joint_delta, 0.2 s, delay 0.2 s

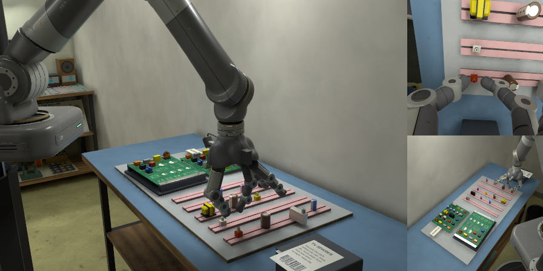R joints 2 40 -13 105 5 42 -71, 588 -108 887, 1 1 -100, 82 58 2, 17, tips 0 -21 176, 30 124 157, 0 19 178, -30 124 157. Torso joints 800. Base. Camera 580 -985 1301, -6 96 -27, 100 5 -3

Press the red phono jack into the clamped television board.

R518532501471511493506501t500501499i500500500m500500500r500500500 B500500500
